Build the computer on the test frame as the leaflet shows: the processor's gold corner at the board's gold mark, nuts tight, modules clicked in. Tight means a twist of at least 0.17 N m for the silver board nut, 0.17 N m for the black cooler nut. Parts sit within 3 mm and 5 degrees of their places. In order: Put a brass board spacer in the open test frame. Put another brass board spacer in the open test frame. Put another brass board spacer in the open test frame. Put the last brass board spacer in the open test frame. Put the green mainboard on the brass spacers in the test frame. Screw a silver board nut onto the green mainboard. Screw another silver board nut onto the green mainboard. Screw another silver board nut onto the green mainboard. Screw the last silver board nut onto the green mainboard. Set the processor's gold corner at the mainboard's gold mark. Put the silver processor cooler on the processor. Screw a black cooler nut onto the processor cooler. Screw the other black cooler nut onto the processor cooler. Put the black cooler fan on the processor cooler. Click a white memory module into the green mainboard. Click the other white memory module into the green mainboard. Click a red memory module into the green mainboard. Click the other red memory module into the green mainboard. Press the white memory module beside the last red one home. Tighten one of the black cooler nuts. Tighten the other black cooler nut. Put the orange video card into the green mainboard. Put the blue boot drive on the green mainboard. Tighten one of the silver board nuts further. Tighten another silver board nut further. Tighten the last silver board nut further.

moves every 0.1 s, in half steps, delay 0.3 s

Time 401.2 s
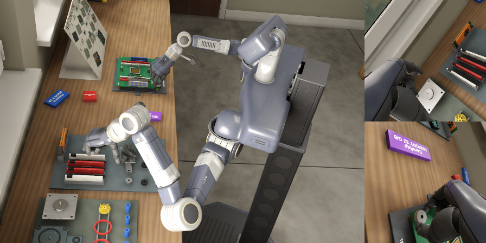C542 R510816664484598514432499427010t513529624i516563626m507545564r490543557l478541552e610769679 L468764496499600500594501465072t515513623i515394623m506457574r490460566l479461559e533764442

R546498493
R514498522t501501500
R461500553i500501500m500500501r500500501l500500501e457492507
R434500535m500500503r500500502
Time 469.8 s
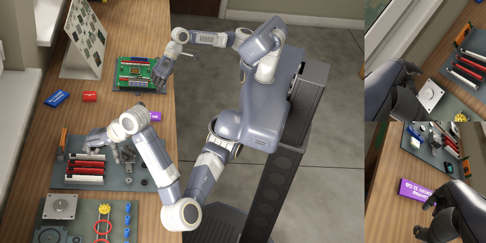C542 R513801633484598511461504408019t515523625i515571625m507543574r490540566l478539560e599758681 L468764496499600500594501465072t515513623i515394623m506457574r490460566l479461559e533763442

R506498402498502501500e448482494
R506500402498504501500e439478488
R505500400e430478482 Le500500500
R505498400498502501500e420478474
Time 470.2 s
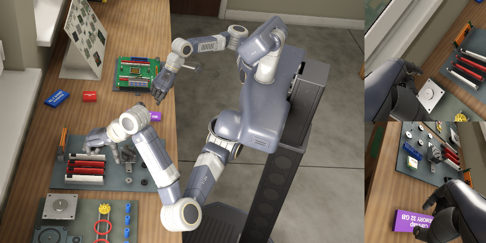C542 R514801611483598511460504408019t515523625i515571625m507543574r490540566l478539560e589755680 L468764496499600500594501465072t515513623i515394623m506457574r490460566l479461559e532764442

R508500401497502502500e420478467
R509500402497504502500
R508498403
R506498402498502501500
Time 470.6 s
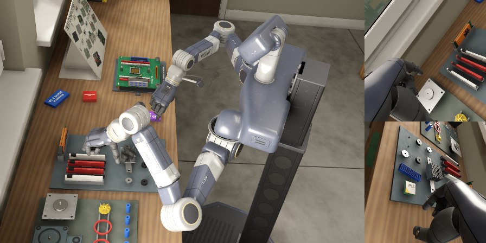C542 R515801588483598511458503409019t515523625i515571625m507543574r490540566l478539560e571749675 L468764495499600500594501465072t515513623i515394623m506457574r490460566l479461559e533763442

R506500402498504501500e416488431
R506500402e419488419
R508504403498502501500e428496418
R509522412498502501500
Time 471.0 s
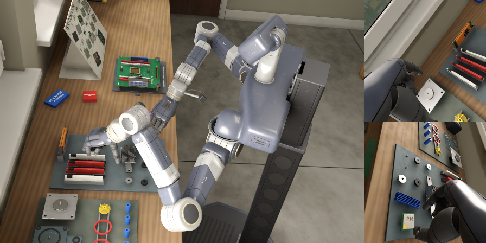C542 R516801566482598510456502410019t515523625i515571625m507543574r490540566l478539560e552746661 L468764495499600500594500465072t515513623i515394623m506457574r490460566l479461559e533764442

R506538426498502501500
R505548453498502501500
R504550481
R503532498
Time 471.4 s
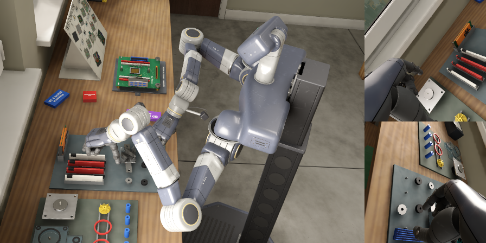C542 R517806546482598510455501411019t515523625i515571625m507543574r490540566l478539560e538748643 L468764495499600500594501465072t515513623i515394623m506457574r490460566l479461559e532764442

hold
hold
hold
hold
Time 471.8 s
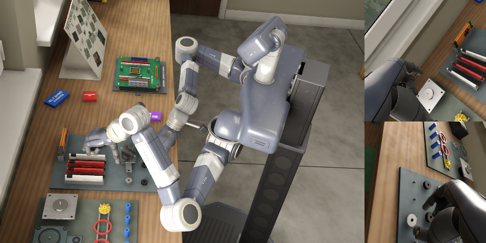C542 R517813544482598510454501411019t515523625i515571625m507543574r490540566l478539560e536753640 L468764496499600500594501465072t515513623i515394623m506457574r490460566l479461559e532764442

hold
hold
R502498503
hold
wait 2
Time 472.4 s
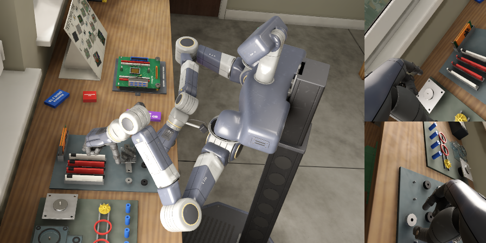C542 R517813544482598510454501411019t515523625i515571625m507543574r490540566l478539560e536753640 L468764495499600500594501465072t515513623i515394623m506457574r490460566l479461559e532764442

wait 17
R501510502
R501522502e500510500
R501528502e499512496
R503528501499500503500e499514496
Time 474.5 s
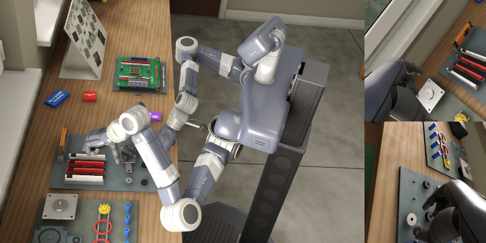C542 R517814544482598510454501411019t515523625i515571625m507543574r490540566l478539560e537754641 L468764495499600500594501465072t515513623i515394623m506457574r490460566l479461559e532764442

R503524501e501518497
R503518501e501514497
R503510501
hold
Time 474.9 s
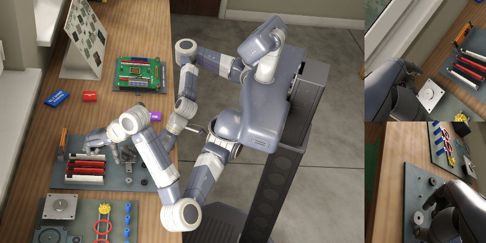C542 R517820544481598510454500411019t515523625i515571625m507543574r490540566l478539560e537757640 L468764495499600500594501465072t515513623i515394623m506457574r490460566l479461559e533764442

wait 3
Rt500500499
hold
Rt501501499
Rt500504500i500495500
hold
Ri500494500
R502502503t500503501i501493500
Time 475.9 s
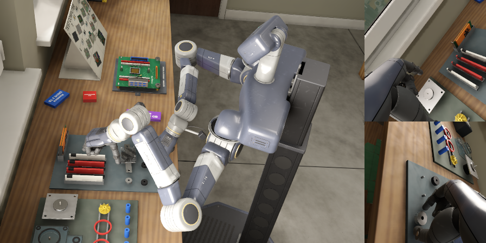C542 R517821544481598510454500411019t515523624i515571625m507543574r490540566l478539560e537758640 L468764495499600500594501465072t515513623i515394623m506457574r490460566l479461559e533764442

Rt500503500i501493499
Rt500504500i501492499
Rt500505500i501491499
Rt500502500i500496500
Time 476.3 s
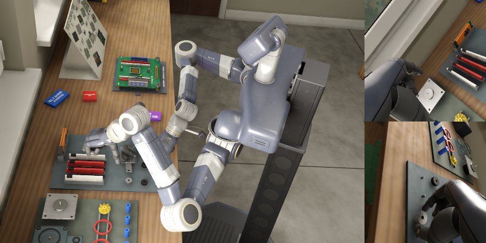C542 R517821544481598509454499411014t515527625i515568626m507543574r490540566l478539560e537758640 L468764495499600500594501465072t515513623i515394623m506457574r490460566l479461559e533764442

Rt501504499i501495499r500500499l501500499
Rt501508497i502491497m500500497r500500497l501500497
Rt501512497i502488496
Rt501510497m500500497r500500497
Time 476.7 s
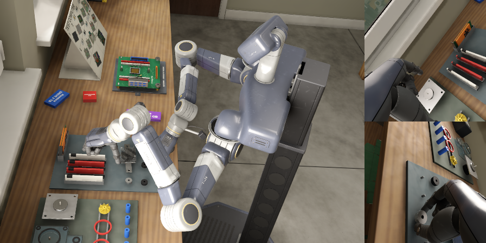C542 R517821544481598509454500411010t515528625i515564626m507543574r490540566l478539560e537758640 L468764495499600500594501465072t515513623i515394623m506457574r490460566l479461559e533764442

Rt501511497i502487496m500500497r500500497l501500497
Rm500500497
Rm500500497r500500497
Rm500500497r500500497l500500498
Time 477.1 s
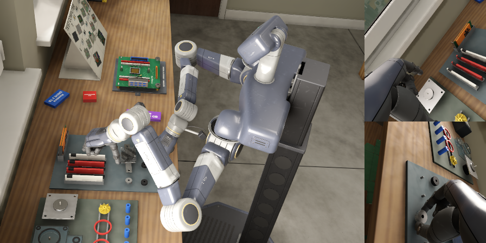C542 R517821544481598509454499411008t515531624i515563626m507543571r490540563l479539557e537758640 L468764495499600500594501465072t515513623i515394623m506457574r490460566l479461559e533764442

hold
Rm500500497r500500497l500500498
hold
Rm500500497r499501498l500501498
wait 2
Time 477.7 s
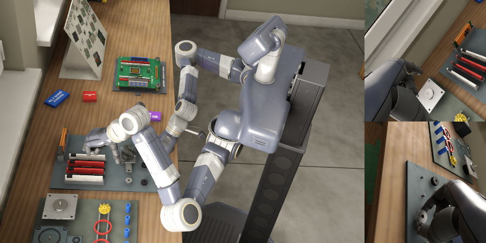C542 R517821544481598509454499411008t515531624i515564626m507544565r491540558l479539553e537758640 L468764495499600500594501465072t515513623i515394623m506457574r490460566l479461559e533763442

Rt501510498m500501499r500501499l500501499
hold
hold
Rt501510497i502487496r500502499l500501500
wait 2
